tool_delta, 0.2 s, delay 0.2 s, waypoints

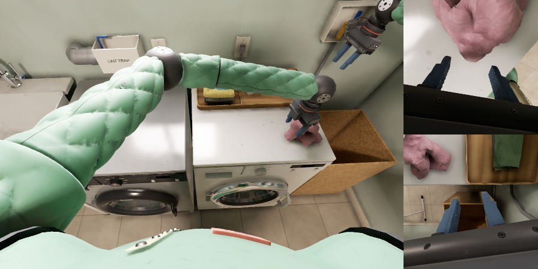R 557 488 669, -26 96 -5, -25 -2 97, 38. L 378 645 462, 0 100 0, 31 0 -95, 66. Base. Head 0 56. Camera 722, -1 83 55, 100 1 0

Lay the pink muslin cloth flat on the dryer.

R500500501499499500500 L501501551500500500500 B500499500 E500499
